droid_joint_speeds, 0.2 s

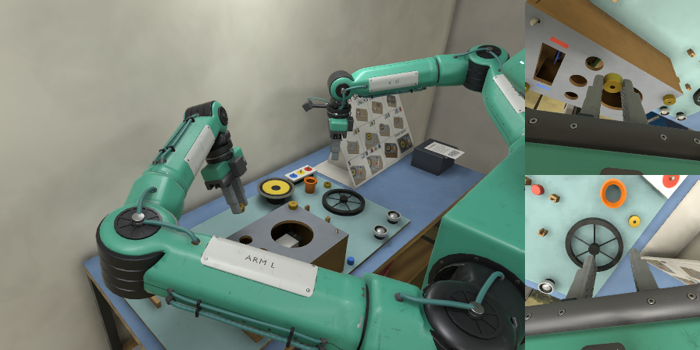R joints 116 43 -118 94 -71 80 2, 626 -274 164, -1 0 -100, 66 -75 -1, 42. L joints 101 35 -92 89 118 -98 -101, 578 150 200, -31 -14 -94, 40 -92 0, 23. Torso joints 547. Base. Camera 15 618 716, 62 -59 -51, -69 -72 0

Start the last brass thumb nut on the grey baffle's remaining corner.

[-0.10, 0.01, 0.04, -0.06, -0.06, -0.01, -0.75, 0.62, 0.07, 0.57, -0.11, 0.27, 0.03, 0.09, 0.32, 1.00, -0.012, 0.000, 0.000, 0.00]
